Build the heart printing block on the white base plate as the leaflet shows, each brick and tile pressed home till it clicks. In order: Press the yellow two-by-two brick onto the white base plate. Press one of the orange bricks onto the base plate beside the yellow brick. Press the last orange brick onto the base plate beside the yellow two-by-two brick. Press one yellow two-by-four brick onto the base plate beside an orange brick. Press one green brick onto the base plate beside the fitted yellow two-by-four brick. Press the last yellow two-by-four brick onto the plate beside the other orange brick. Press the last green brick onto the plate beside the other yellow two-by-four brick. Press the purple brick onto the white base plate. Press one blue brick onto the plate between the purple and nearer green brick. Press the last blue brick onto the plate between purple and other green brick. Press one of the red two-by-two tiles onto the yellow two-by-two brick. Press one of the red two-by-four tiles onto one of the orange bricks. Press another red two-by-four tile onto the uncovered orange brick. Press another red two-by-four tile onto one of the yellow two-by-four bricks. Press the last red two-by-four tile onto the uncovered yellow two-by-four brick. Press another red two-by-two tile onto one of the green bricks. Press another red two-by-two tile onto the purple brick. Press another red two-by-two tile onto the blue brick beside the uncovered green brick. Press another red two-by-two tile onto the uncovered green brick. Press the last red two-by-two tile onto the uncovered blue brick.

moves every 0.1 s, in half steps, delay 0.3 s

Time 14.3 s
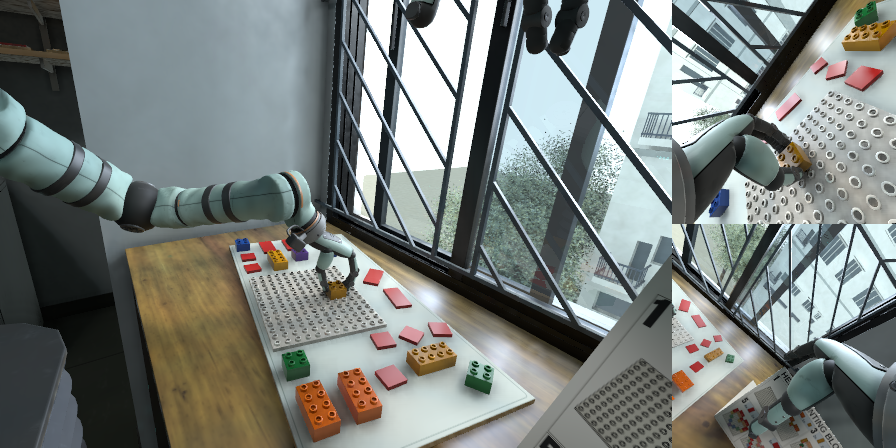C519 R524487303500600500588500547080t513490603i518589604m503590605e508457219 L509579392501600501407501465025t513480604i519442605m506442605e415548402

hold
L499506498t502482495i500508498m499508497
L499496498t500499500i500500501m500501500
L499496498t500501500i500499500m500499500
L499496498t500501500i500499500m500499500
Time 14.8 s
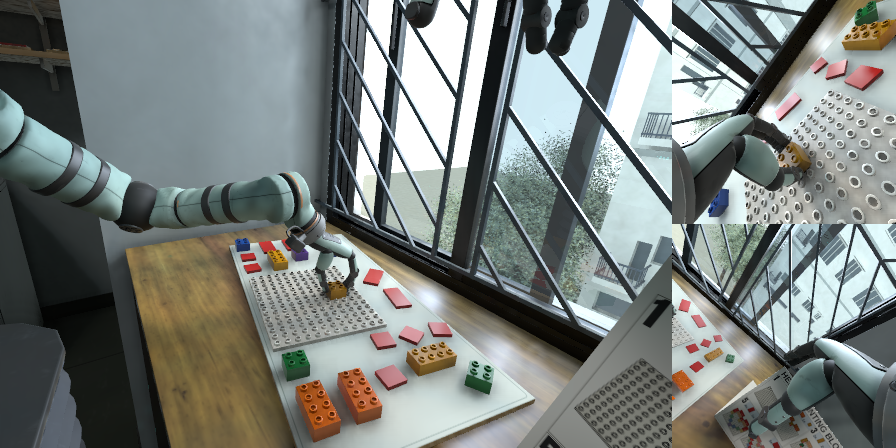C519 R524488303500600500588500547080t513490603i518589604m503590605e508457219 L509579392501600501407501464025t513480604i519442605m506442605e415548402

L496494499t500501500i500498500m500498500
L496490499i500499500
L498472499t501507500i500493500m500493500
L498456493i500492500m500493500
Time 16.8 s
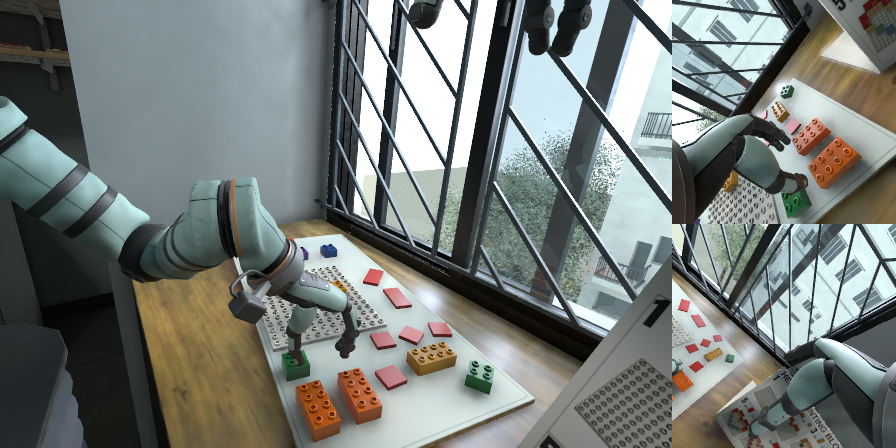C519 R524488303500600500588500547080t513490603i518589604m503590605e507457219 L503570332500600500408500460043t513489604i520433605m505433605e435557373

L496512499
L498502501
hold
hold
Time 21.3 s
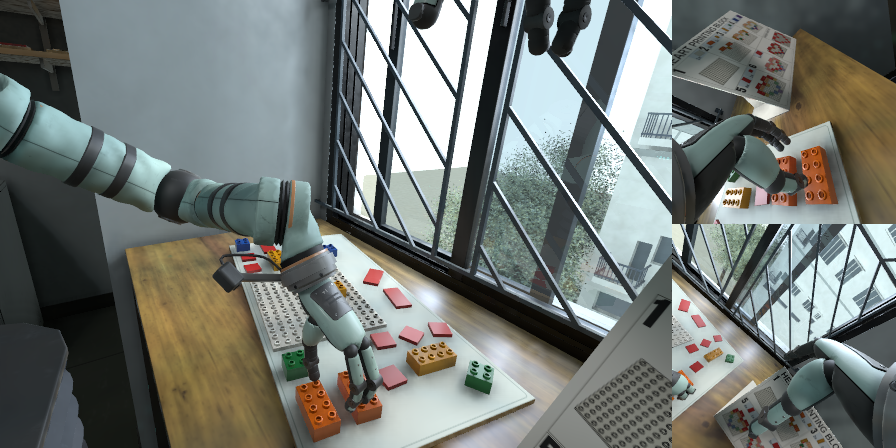C519 R524488303500600500588500547080t513490603i518589604m503590605e507457218 L507572326500600500419500559043t513489604i520433605m505433605e438540393

L491496502502466501500
L491496502500466500500
L491498502500464500500
L491500502500464500500
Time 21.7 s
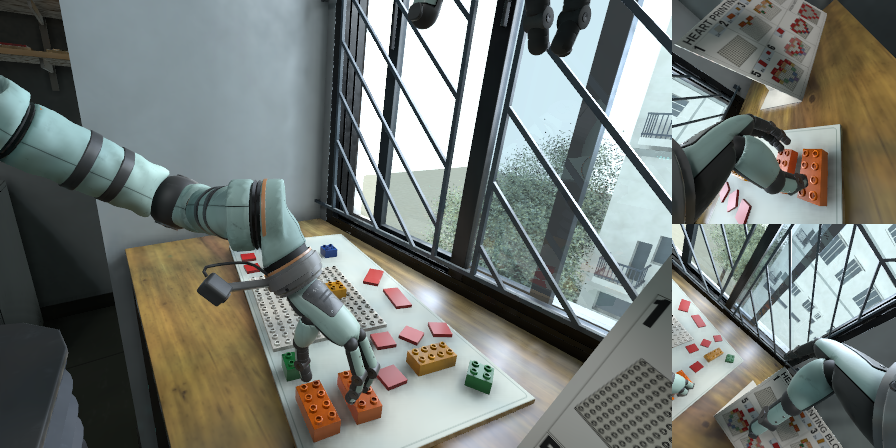C519 R524488303500600500588500547080t513490603i518589604m503590605e507457218 L506572326500600500406500535043t513489604i520433605m505433605e438542391

L491500502500466500500
L491500502500466500500
L491500502502466501500
L493502502502466501500
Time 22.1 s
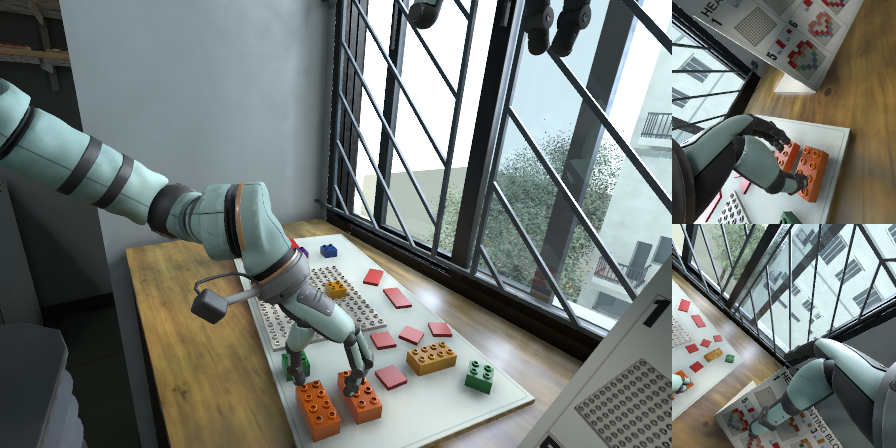C519 R524488303500600500588500547080t513490603i518589604m503590605e507457219 L504572327500600500400500508043t513489604i520433605m505433605e438545388

L495502503501464498500
L496502501501466498500
L494506500502472501500
L496508501502478501500
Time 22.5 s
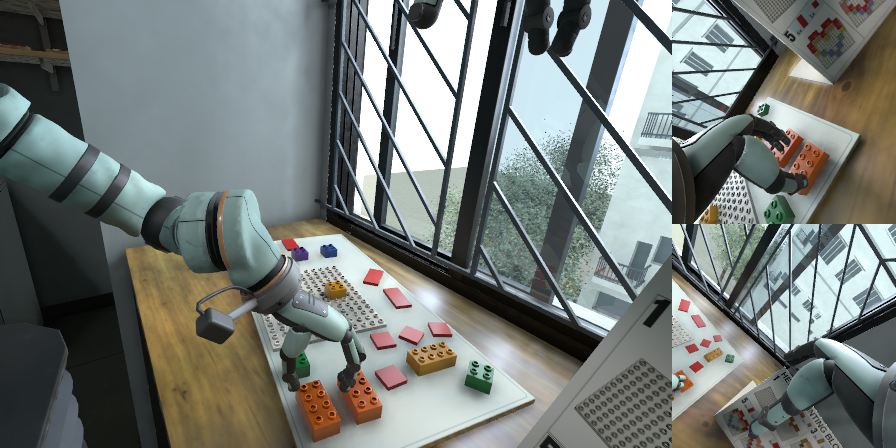C519 R524488303500600500588500547080t513490603i518589604m503590605e507457219 L503573327500600500402500479043t513489604i520433605m505433605e438550380

L498504499500488500500
L498500499500496500500
hold
hold
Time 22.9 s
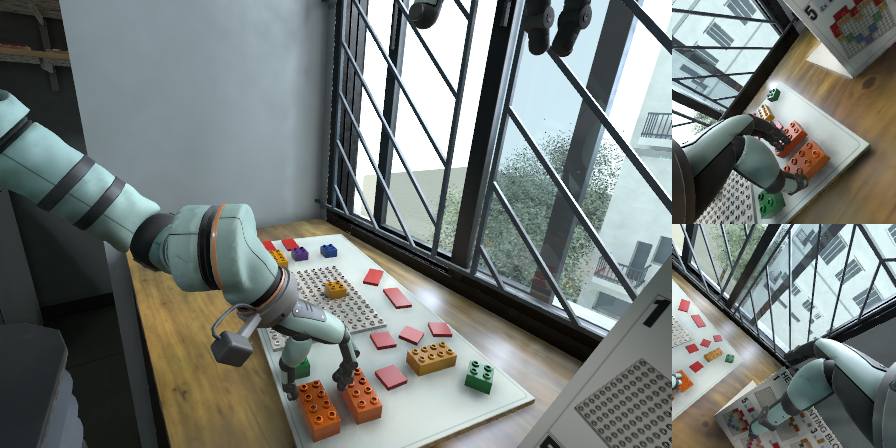C519 R524488303500600500588500547080t513490603i518589604m503590605e507457219 L503575327500600500408500461043t513489604i520433605m505433605e437554375

hold
L498494501500516500500
L498492499500530500500
L498490499498534499500
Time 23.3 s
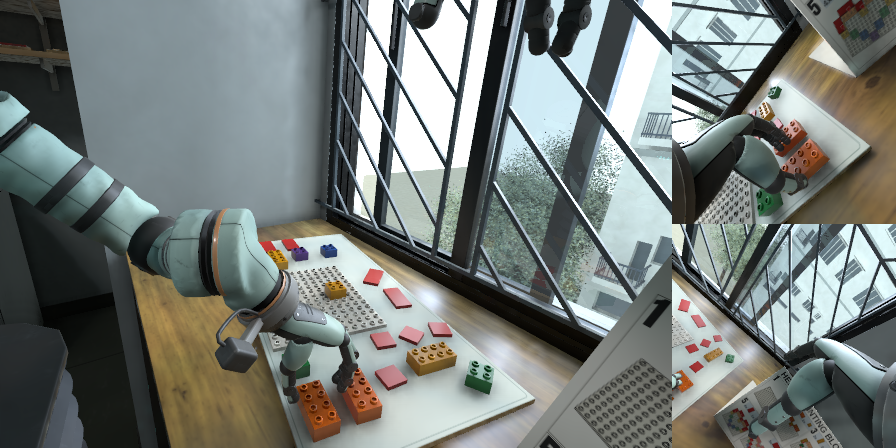C519 R524488303500600500588500547080t513490603i518589604m503590605e507457219 L503575327500600500409500459043t513489604i520433605m505433605e437554374

L498490501498534499500e502472542
L499490502500536500500
L500490500500536500500
L501490498498534499500
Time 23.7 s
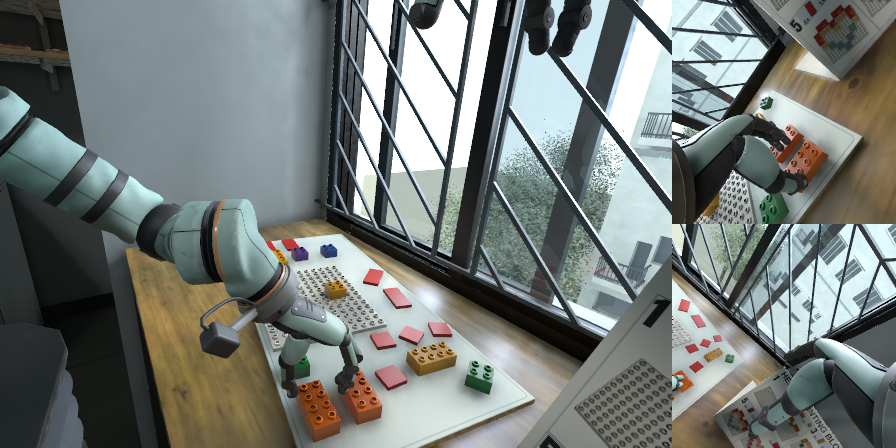C519 R524488303500600500588500547080t513490603i518589604m503590605e507457219 L503574327500600500402500479043t513489604i520433605m505433605e438551380

L502492499498534499500
L504492499500534500500
L504494499500534500500
L502496499498534499500
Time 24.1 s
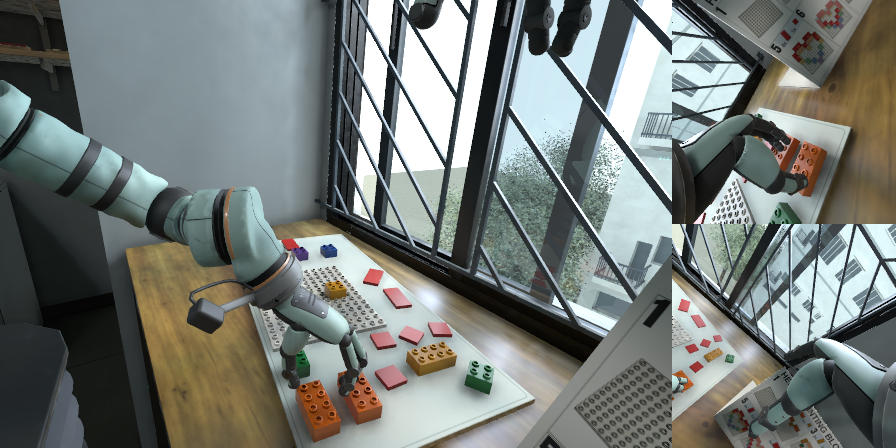C519 R524488303500600500588500547080t513490603i518589604m503590605e507457219 L503573327500600500400500506043t513489604i520433605m505433605e438546388

L502496499498534499500
L505494497500536500500
L504496499500536500500
L502498499498534499500
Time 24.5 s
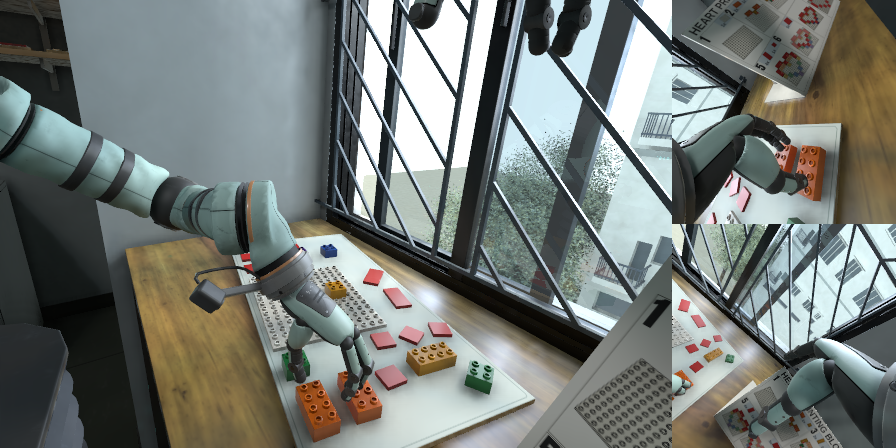C519 R524488303500600500588500547080t513490603i518589604m503590605e507457219 L504572326501600500405500532043t513489604i520433605m505433605e437542392

L505498497500534500500
L505498497500534500500
L502500499499534502500
L502500499500534500500
